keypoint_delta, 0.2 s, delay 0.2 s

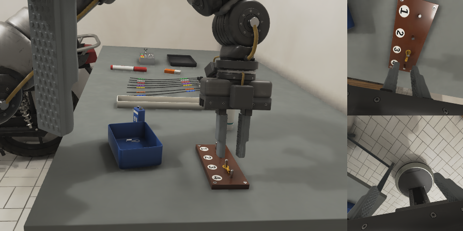R -95 71 128, 0 100 0, -53 0 -85, 110. L 115 255 519, 2 98 -21, 99 0 12, 24. Camera 308, 2 36 93, 100 -7 0

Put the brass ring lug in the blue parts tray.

L501524499491501499509501501
